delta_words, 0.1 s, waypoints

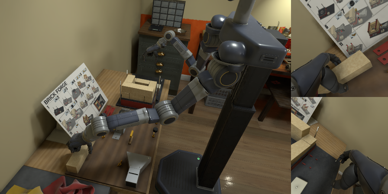R 86 639 1323, 0 100 0, -98 0 20, 64, tips 15 7 125, 24 86 125, 6 86 125, -10 40 66, -21 39 59. L -249 782 597, 0 100 0, 98 0 -20, 70, tips 15 -4 124, 24 -90 125, 7 -90 125, -10 -40 66, -22 -39 60. Base. Camera 832, 5 59 80, 100 -8 0

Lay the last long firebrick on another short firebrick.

R left 1 tipaway 0 open 1t500500500i500500500m500500500r500500500l500500499 L right 1 away 1 tipnear 1 close 5t500496500i500504500m500504500r500500500l500500500 B500499500
